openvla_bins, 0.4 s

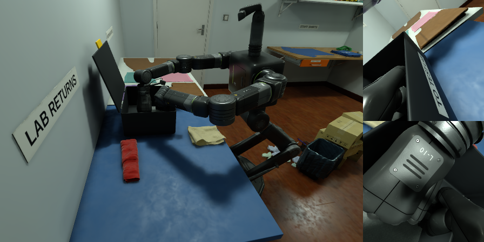R -186 -29 1052, -10 58 81, 15 81 -56, 0, tips 16 40 123, 17 55 124, 7 45 63, -10 43 56, -22 42 51. L -93 -36 1070, -4 77 64, 17 63 -75, 0, tips 15 -39 123, 17 -55 124, 7 -45 63, -10 -43 56, -22 -42 51. Base. Camera 577, 5 -84 -53

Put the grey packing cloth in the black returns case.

128 127 127 128 128 128 0 127 114 132 126 140 133 128 126 133 128 126 132 129 126 132 128 128 127 128 128 128 0 127 140 133 126 117 132 128 129 133 128 130 133 128 130 132 128 128 128
